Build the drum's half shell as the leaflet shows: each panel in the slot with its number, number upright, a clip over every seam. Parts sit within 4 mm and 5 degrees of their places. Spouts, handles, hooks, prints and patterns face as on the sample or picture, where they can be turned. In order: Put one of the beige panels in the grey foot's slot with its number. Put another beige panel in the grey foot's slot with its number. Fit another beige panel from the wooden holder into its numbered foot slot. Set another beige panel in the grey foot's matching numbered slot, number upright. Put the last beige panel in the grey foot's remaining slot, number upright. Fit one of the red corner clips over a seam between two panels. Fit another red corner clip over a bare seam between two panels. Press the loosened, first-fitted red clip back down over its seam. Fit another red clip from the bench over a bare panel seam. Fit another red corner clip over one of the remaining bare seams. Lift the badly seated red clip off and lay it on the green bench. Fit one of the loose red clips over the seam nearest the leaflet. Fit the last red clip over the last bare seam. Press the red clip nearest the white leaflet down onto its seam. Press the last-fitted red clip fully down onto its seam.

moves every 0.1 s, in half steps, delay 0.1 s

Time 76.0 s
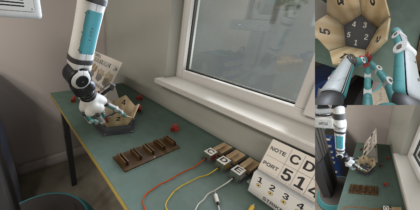C524 R446599431514586548490550414005t500487646i589471645m507507646r495507645l411471645e459445395

hold
Rt500515491m491489492r507490493
Rt500500499m500499500r501500500
Rt500499500m501500500r500501500
Rm500500499
Rt500500499m499501499r499500499
Rm500501499r499500499
R497500501t500495500i502500499m502504500r496504500l498499499
Rt500491501i512496493m505508500r493508501l488496493
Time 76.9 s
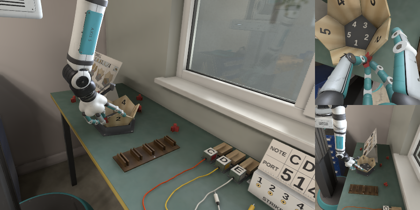C524 R446599431514586549490550414010t500485646i589471645m509509647r494509645l411471645e459446395

Rt500491501i516495490m504508500r493509501l484495491
Rt500497500i516495489r496505501l484495490
Rt500501500i512496491l488496491
Ri508497493r500500501
Ri505498496l495498496
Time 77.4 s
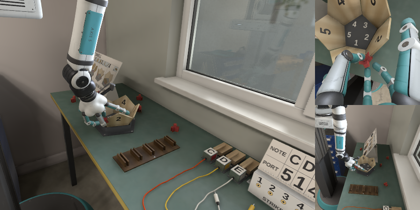C524 R446599431514586548490550414028t500477646i607465634m513517646r487518646l392465634e459446395

hold
hold
R495470492502500501500i501500499l498499498
R491440484501498503500
R480426490499492504500
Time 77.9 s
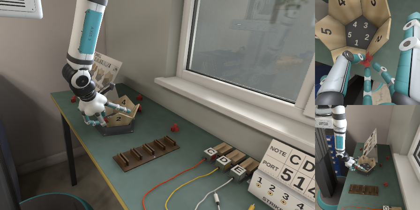C524 R446597431514586549490550414028t500478646i612463630m513517646r487518647l389464631e458443394

R467426509492482503500l499500499
R458448537486468503500
R451474561480458503500
R452494569478452500500
R456504571481452499500
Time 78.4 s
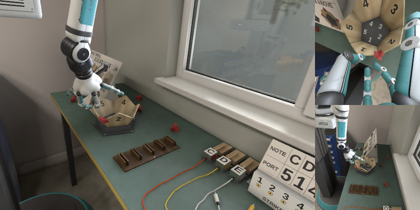C524 R437582436501591541509541409028t500478646i613463629m513517646r487518647l389464631e455425408

R457508567484452498500
R456510565482450495500
R456510565483450494500
R455508566486450492500
R455508566486450492500
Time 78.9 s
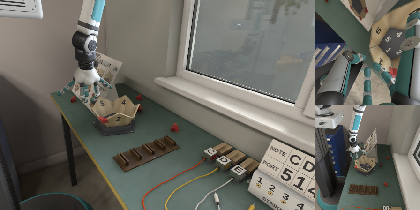C524 R425584454489597521552524418028t500478646i613463629m513517646r487518647l389464631e450423448

R455510568486450491500
R453510572489452489500
R451510573491454490500
R447512576493454491500
R442514585493456491500
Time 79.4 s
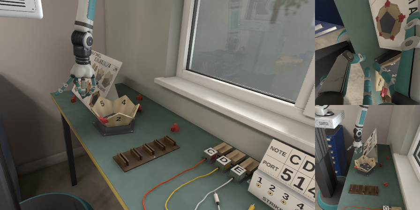C524 R412587474492600504585509449028t500478646i613463629m513517646r487518647l389464631e425424481

R437514592495460492500
R433514597498464493500
R434514599500470496500
R434516599501476498500
R435520597503482499500
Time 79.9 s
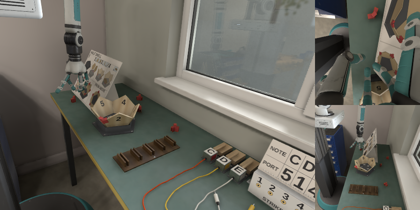C524 R395591500499600498598500483028t500478646i613463629m513517646r487518647l389464631e395427498

R443530587504486500500
R452540569504490500500
R469550542502494501500
R487548518
R497528503502500501500
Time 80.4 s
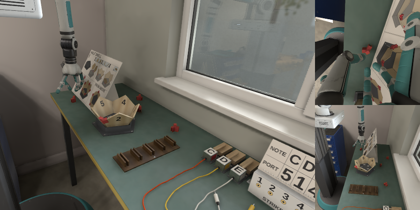C524 R381601522500600499600500495027t500478646i613463629m513517646r487518647l389464631e380438504

hold
hold
hold
hold
hold
hold
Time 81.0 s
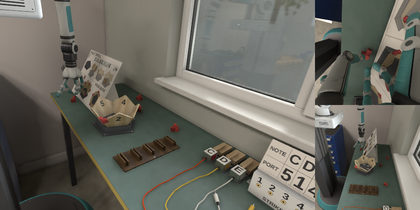C524 R380605523500600500600500495027t500478646i613463629m513517646r487518647l389464631e380442505

R501498496
hold
R501498498
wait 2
R499502497500494500500
R499510497500482500500
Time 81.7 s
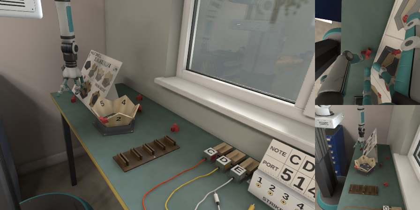C524 R381605523500600500600500496027t500478646i613463629m513517646r487518647l389464631e380442505

R497516497500478500500
R496520499502478501500
R498522499502484501500
R499526497
R501520498
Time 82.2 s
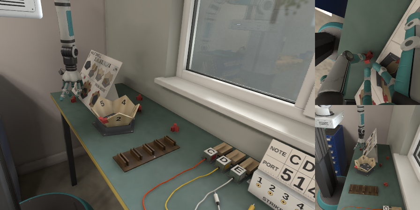C524 R380611523500600500599500513027t500478646i613463629m513517646r487518647l389464631e379447506

R501510498500500500500
R501500498
hold
hold
Rt500503500m498498500r502497500
Rt500504500m497497500r503496500
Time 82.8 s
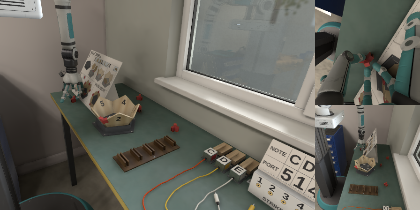C524 R380613523500600500599500513027t500478646i613463629m513517646r487517647l389464631e380450506

Rt500504500m497496500r503496500
Rt500504500m497496500r503496500
R499498497t500504500m497496500r503496500
Rt500504500m497496500r503496500
Rt500505500m497496500r503495500
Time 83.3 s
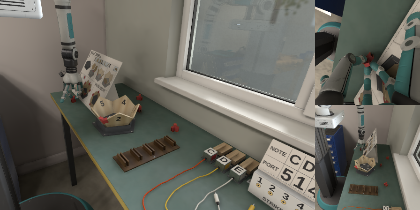C524 R380613523500600500599500513014t500484646i613463629m509512647r492512647l389464631e379450506

Rt500505500m497495500r503495500
Rt500501499m499498499r501499499
Rt500512492i497501503m493490492r507491492l500500499
Rt500522484i494502505m487483485r513483485l503501502
Rt500528479i494502505m484479481r515479481l505502504
